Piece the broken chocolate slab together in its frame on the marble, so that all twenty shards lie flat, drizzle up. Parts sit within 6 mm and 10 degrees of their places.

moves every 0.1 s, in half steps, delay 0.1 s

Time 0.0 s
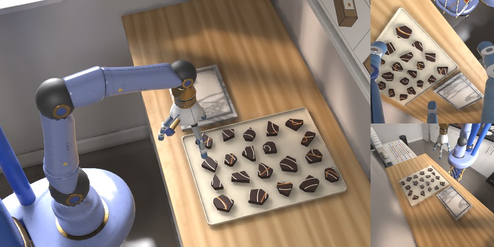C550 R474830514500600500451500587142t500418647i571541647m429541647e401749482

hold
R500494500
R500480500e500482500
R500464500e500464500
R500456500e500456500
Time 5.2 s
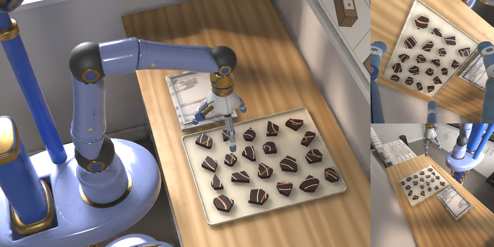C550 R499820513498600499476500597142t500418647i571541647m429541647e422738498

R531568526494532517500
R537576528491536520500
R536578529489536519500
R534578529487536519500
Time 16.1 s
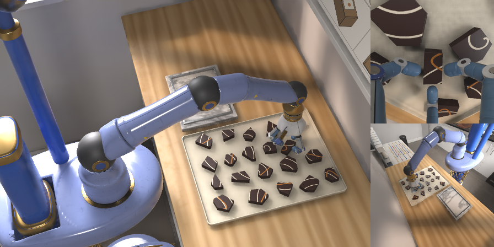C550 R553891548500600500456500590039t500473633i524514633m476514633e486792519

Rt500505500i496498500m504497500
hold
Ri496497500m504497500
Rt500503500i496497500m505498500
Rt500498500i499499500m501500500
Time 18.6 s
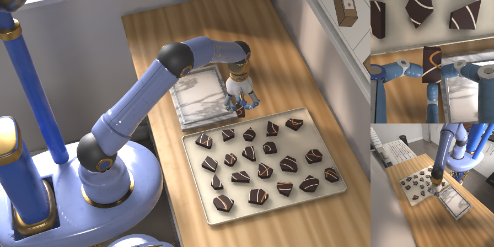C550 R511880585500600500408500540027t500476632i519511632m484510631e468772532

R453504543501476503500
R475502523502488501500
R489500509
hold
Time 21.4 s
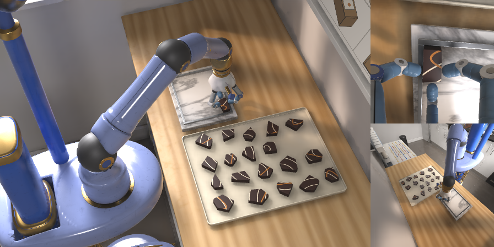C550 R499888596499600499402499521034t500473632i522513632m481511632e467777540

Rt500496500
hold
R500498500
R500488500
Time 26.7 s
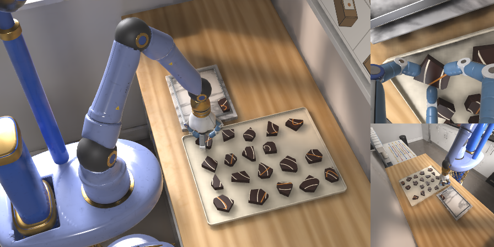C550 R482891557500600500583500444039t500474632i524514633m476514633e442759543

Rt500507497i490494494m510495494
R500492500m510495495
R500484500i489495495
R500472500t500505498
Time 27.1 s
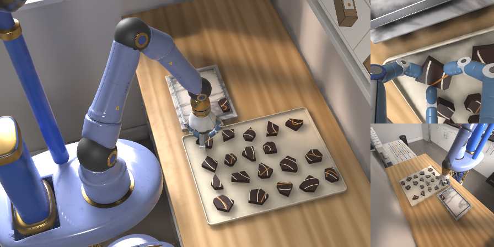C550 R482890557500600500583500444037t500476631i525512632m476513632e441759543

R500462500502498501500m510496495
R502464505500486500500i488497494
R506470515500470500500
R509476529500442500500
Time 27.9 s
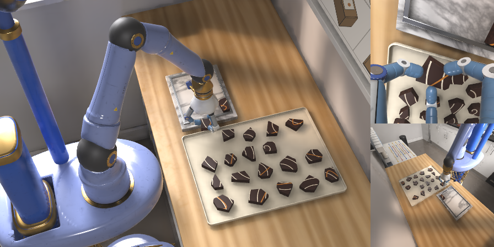C550 R485880566500600500599500511036t500477632i525513633m476513632e439754539

R515498543500406500500e520512505
R513500543500406500500i488498495m511498495e522514503
R515500543500406500500
R515500543500404500500m512498495
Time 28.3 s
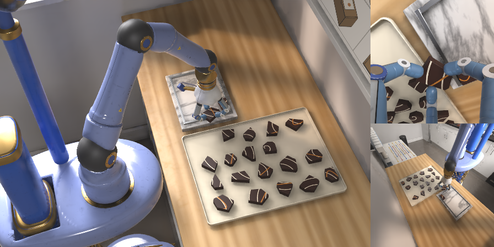C550 R488879576500600500567500574036t500477632i525513633m476513633e444757540

R515502543500404500500i488497494
R514504545502406501500t500503498
R513504543500410500500i488498494
R509504530501432498500
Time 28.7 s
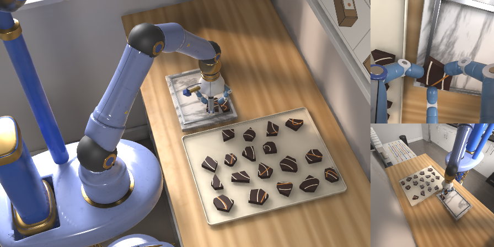C550 R491880586500600500500500600036t500478631i525514633m476514633e450762540

R506502519501460498500
R504500508500482500500t500502499i487497494
R501500503502494501500
Ri487498494
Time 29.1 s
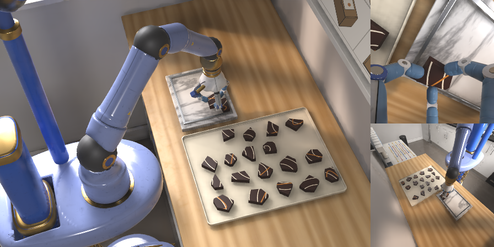C550 R492881589500600500473500596036t500478631i525514633m476514633e454764541

Rm512498495
R499500497
R500508494505504504500
R501516490511506506500
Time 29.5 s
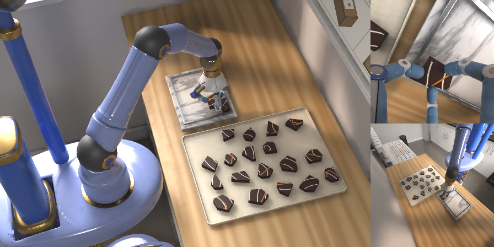C550 R492881589500600501473499596036t500478631i525514633m476514633e454764540

R503520492t500501499m512498494
R499520497i487498493
R500518500
R501516498t500501500
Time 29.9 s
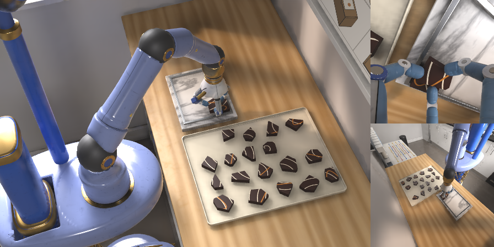C550 R492885588498600505475495597036t500478631i524514633m476514633e457766539

R503512497
R505506498
R505502498
R505500498
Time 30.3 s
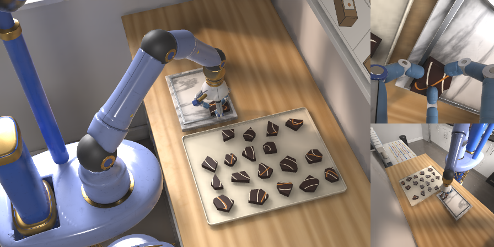C550 R493888588498600505475494597036t500478631i524514633m475514633e458767539

hold
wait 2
Ri493499498m506499498
Rt500500499i499500500m501500500
Rt500499500i501500500m499501500
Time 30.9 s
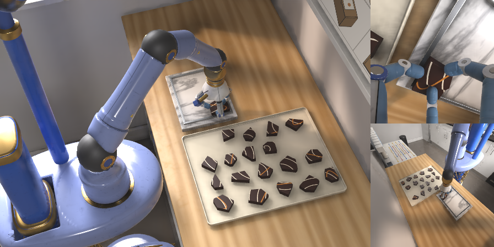C550 R493888588498600505475494597036t500478631i524514633m475514633e458767539

Rt500498500i502501500m498501500
Rt500497501i502502500m497502500
Rt500496500i503502500m497502500
Rt500496500m496502502
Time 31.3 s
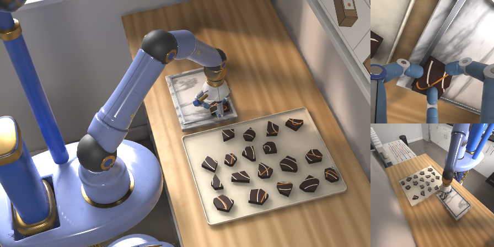C550 R493888588498600505475494597040t500476631i526515633m474515633e458767539

Rm496502502
hold
R500500500m496502502
R500494500
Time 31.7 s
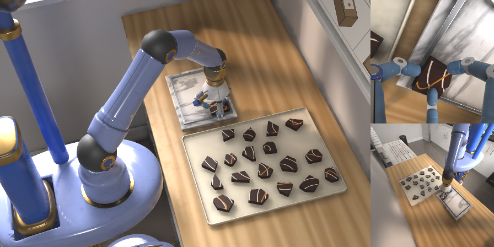C550 R493887588498600505475494597046t500472631i528516633m471516634e458767539

R500484500
R499478491500502500500t500498501m500500499
R495476477500504500500t500497501m503499498
R494478451497508501500t500497501
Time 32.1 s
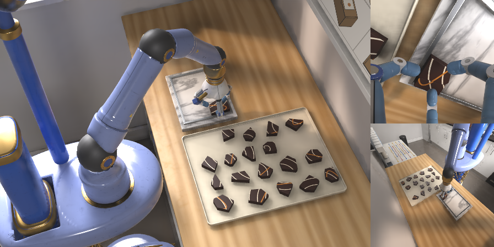C550 R493884586498600505476494597048t500471632i528516633m469517635e457765538

R488482418497514501500
R485488397497516501500t500499500
R484494393496516501500t500499500m501499499
R484500393496518501500
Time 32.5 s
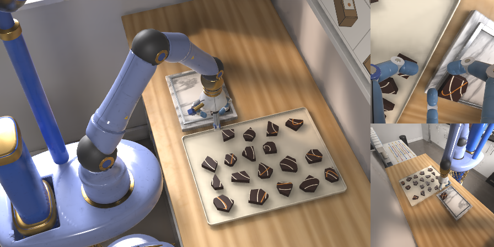C550 R491881568499600504486496599048t500469632i528516633m471517633e454757529

R484502393496518501500
R484506393496518501500
R484510393496518501500e488484468
R486510411496514501500e491488476
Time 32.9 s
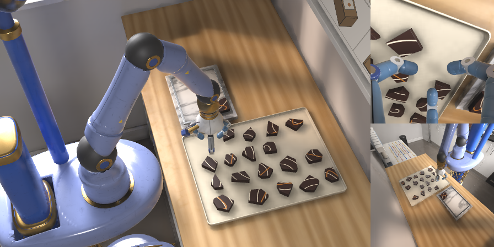C550 R488882544499600502500498600048t500468633i528516633m472516632e451751519

R489508439496510501500
R495508466
R499504489498502499500
hold
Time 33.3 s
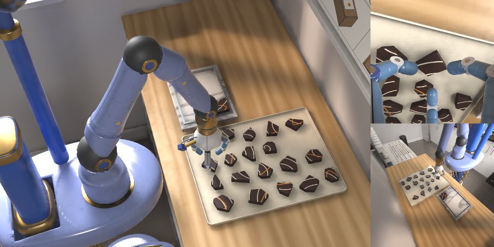C550 R486884532499600500506500600048t500468633i528516633m472516632e451750515

R500500500
hold
hold
R502514501
R502530501
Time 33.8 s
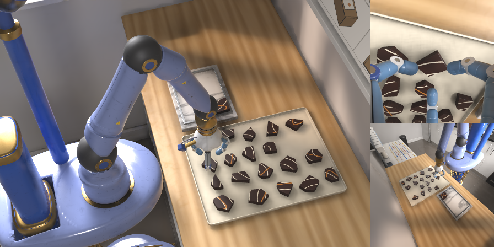C550 R486884532500600500507500600048t500468633i528516633m472516632e451750515

R504530501501500498500
R500524500
R498518499
R500512500
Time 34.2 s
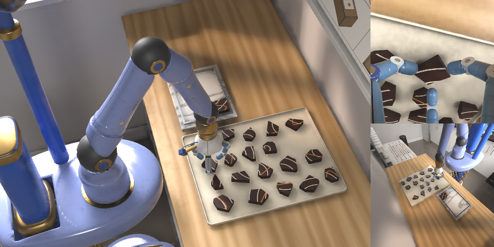C550 R486890532500600500507500600048t500468633i528516633m472516632e455753517

R500506500
R500502500
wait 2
Rt500502500i498498499m503499500
Rt500504500i496497499m505498500
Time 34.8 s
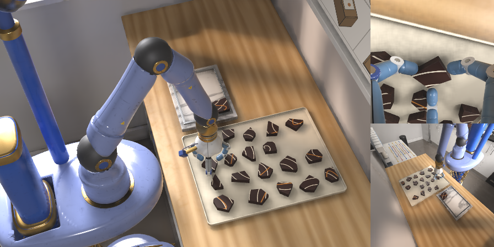C550 R487892532500600500507500600048t500468633i528516633m472516632e457754518

Ri496498500m504498500
Ri496498500m504497500
Rt500505500i496498500m504497500
Rt500501500i499500500m500499500
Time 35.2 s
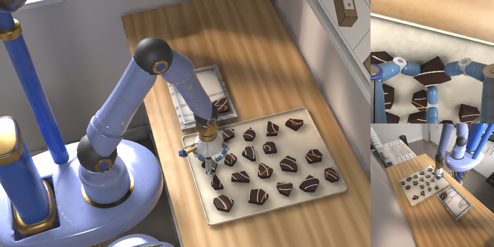C550 R486892532500600500507500600039t500472633i524514633m476514633e457754518

Rt500504498i496498498m504498498
Rt500507496i493496496m508495495
R500498500t500508496i491495495m510494494
R500492500
R500484500i493496496m509493494
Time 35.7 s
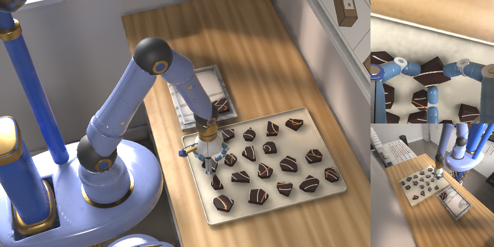C550 R487891532500600500507500600038t500473633i522513632m477515633e457754518

R500472500i495497497m509492494
R499464502500498500500
R494464517500492500500
R488470540499482502500
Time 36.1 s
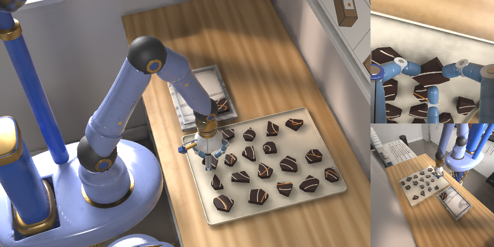C550 R486886532500600500506500600037t500473633i521512631m477515633e452751516

R479476579499466502500
R472482613500450500500
R465490625500444500500i495497498m508491494
R464496627502444501500
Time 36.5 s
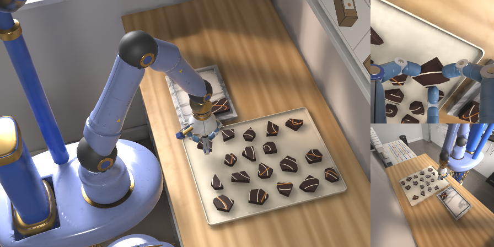C550 R482880549500600500481500598037t500473633i521512631m477515633e447749520

R465500625502444501500
R467504620502446501500
R475504591502462501500
R485504554502476501500
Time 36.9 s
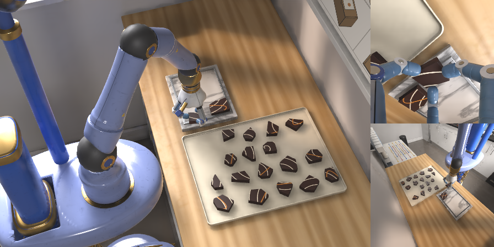C550 R473880576500600500442500582037t500473633i521512632m477515633e447754532

R494502523
Rt500508495i496497498m508490494
hold
hold
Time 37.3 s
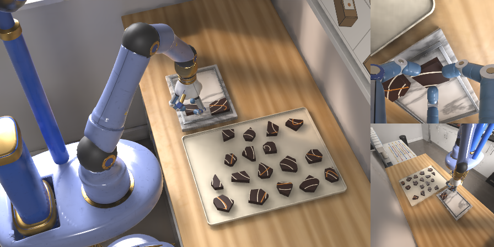C550 R471881583499600500434500575037t500473633i521512632m477514633e448757535

hold
R498506499501498498500i497498499
R496514499503496499500
R496520499502496501500
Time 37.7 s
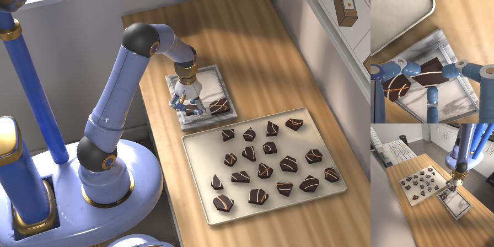C550 R471881583500600500433500575037t500472633i520512632m477514633e448757535

R498520499500498500500
R500520500
R500518500
R499514497
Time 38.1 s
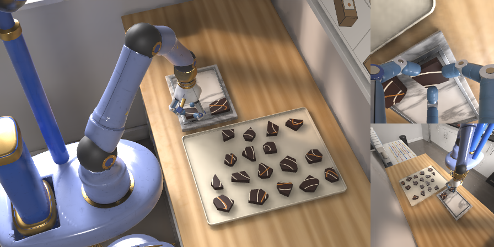C550 R471886583500600501432499573037t500472633i520512632m477514633e449759537

R498508495i498498499
R496504494
R496500494
hold
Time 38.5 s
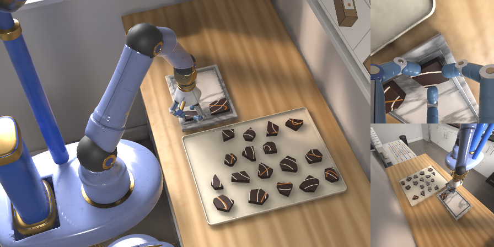C550 R470888582500600501432499573037t500472633i520512632m477514633e450760538

Rt500509495i499499499m508490493
hold
hold
Rt500505498i499500500m504495497
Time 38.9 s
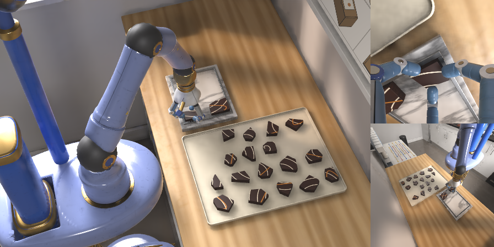C550 R470888582500600501432499573037t500472633i521512632m476514633e449759538

Rt500499500i500500501m500500501
Ri501500500m499500500
Rt500498500i502501500m498501500
Rt500497500i503502500m498501500
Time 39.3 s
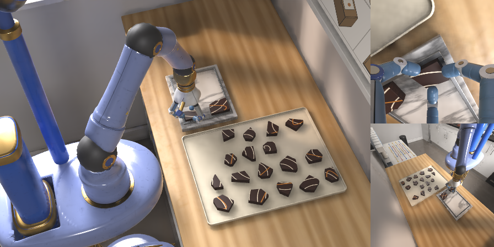C550 R470888582500600501432499573037t500472633i521512632m476514633e449759538

Rt500496500i506503500m496502501
Ri505503500m497501500
hold
R500492500
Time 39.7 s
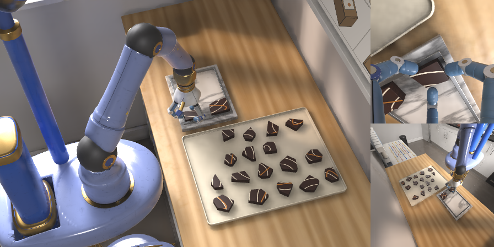C550 R470888582500600501432499573046t500468633i526515632m473516633e449759538

R501482498
R506476489500508500500
R515474475500524500500
R531476447500550500500e490478475
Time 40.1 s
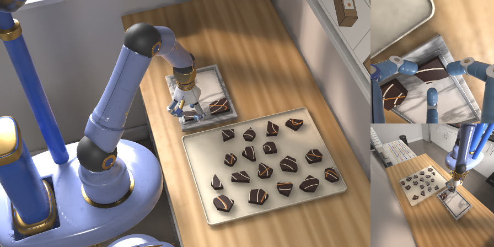C550 R470885581500600501434499575048t500468633i527516632m472516633e448757536

R553482415499582502500e493476466
R566488394499600502500
R569494386500606500500
R569496386500608500500
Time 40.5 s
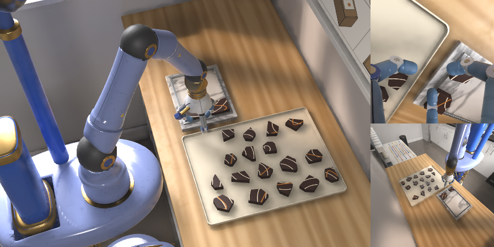C550 R481881565500600501484499599048t500468633i527516632m472516633e448753528

R569498386497608501500
R569500386497606501500
R568500388498606499500
R569502386498606499500
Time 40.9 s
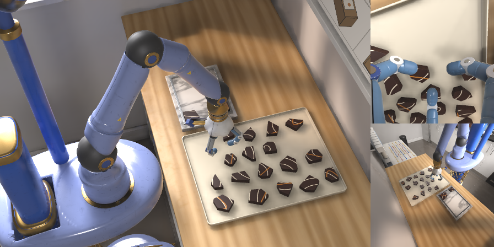C550 R497880540500600501562499578048t500468633i527516632m472516633e452752521

R569504386498608499500
R569506386499608497500
R568508388499606497500
R559510404498590499500
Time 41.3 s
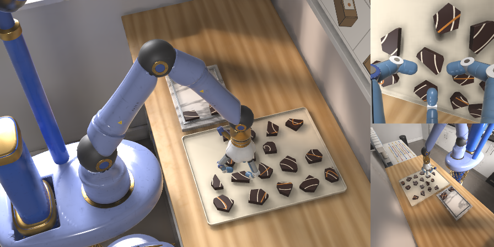C550 R513881515500600501600500507048t500468633i527516632m472516633e460756517

R539510435499560497500e532528498
R520506467499532497500
R506502487499512497500
hold
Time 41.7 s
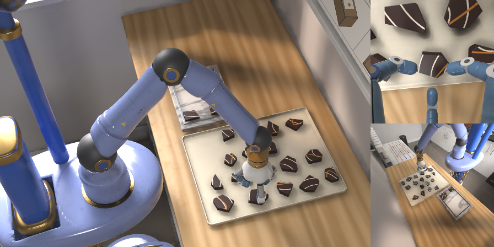C550 R523883500500600500591500458048t500468633i527516632m472516633e468762515

hold
hold
R499516504501500503500t500497504i505502506m496502505
R497530503
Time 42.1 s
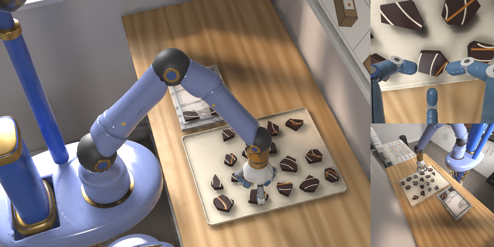C550 R523884499501600500590499457048t500468633i527516632m472516633e468762515

R499530502m497502504
R497524501i501501501
R500518500
R500514500
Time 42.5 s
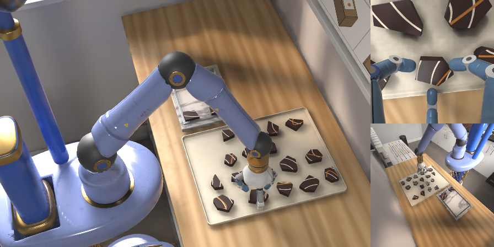C550 R522890500500600500590500457057t500465637i532518638m468518638e471766515

hold
Rt500499501
hold
Rt500499501
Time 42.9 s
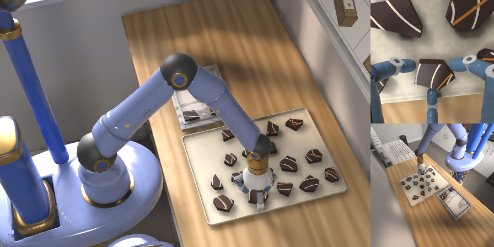C550 R522892500500600500590500457057t500464638i532518638m468518638e472767515

Rt500501499i497498497m503498497
Rt500505495i495497495m505497495
hold
Ri496498497m504498497
Ri501501500m499501500
Rt500501499i501501501m499501501
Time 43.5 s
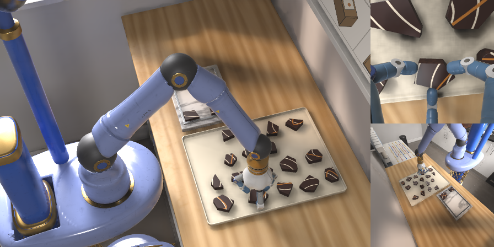C550 R522891500500600500590500457048t500468633i528516633m472516633e472767515

Rt500502500
Rt500503500
Rt500499501m501500500
Rt500501500i495497498m505497498
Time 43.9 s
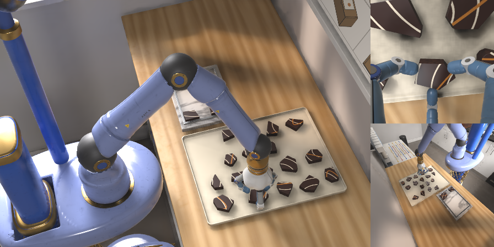C550 R522891500500600500590500457048t500470633i529517634m471517634e472767515

Rt500502499i493496497m507496497
Rt500502499i495497498m505497498
hold
R500494500m505498498
R500484500t500503499i495497498m506497498
R500472500t500504498i494497497m506497497
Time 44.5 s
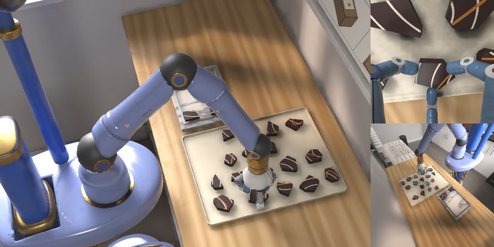C550 R522891500500600500590500457046t500469633i527516633m473515634e472766515

R499464504500498500500i493496497m507497497
R492462516500488500500t500505498i492496497m508497497
R483468536500476500500i491495496m509496496
R466476573500454500500t500506498
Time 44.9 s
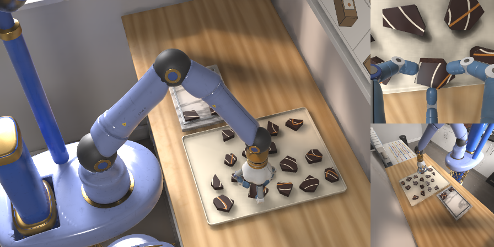C550 R522884501500600500592500460046t500469633i527516633m473515633e467762515

R453482604500432500500
R448488620499424502500
R447494621499422502500
R448498620500422500500
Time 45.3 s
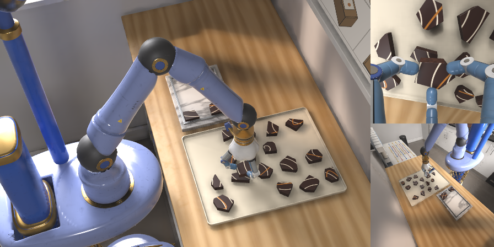C550 R512880522500600500600500505046t500470633i527516634m473515633e458756521

R446498619500422500500
R446498619501422503500
R448500620501422503500
R448502620500424500500e479508542
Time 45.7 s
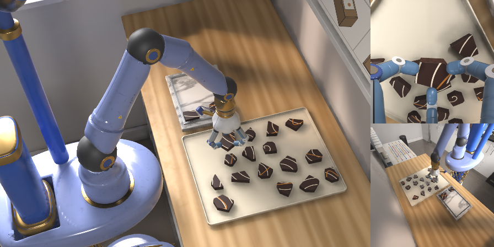C550 R500879548500600500579500561046t500470633i527516634m473515633e451754527

R448502620500424500500e481512544
R446502619502424501500e486518542
R450504614502426501500
R462504586502444501500
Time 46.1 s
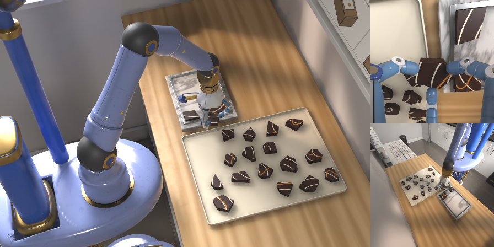C550 R488880574500600500532500595046t500470633i527516634m473515633e447757537

R475504553500466500500
R490502522500484500500
hold
hold
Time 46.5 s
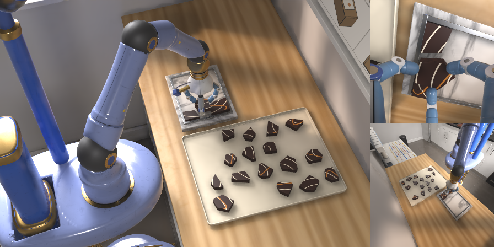C550 R481881588500600499502501600046t500470633i527516634m473515633e446760542

R501498498502502501500
R500498500t500506497i492494496m510497496
R500500500
R500506500501498503500
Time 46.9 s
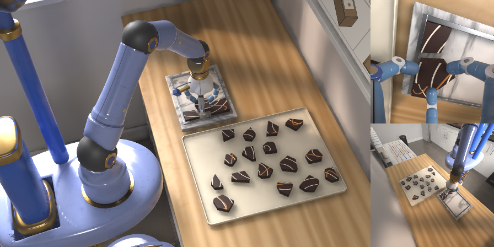C550 R481881587500600500502500600046t500470633i527516634m473515633e446760542

R500514500501498504500
R500518500501498504500
R500520500
R501518498
